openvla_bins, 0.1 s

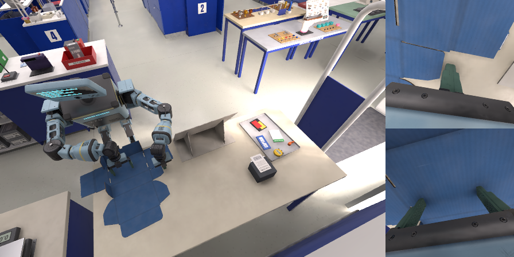R -459 274 1173, 13 75 64, 89 -37 25, 110. L -187 255 1176, 5 64 76, 90 -37 24, 0. Base. Camera 1065, -5 -64 -76

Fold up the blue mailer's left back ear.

128 128 128 128 128 128 255 128 128 128 128 128 128 0 128 128 128
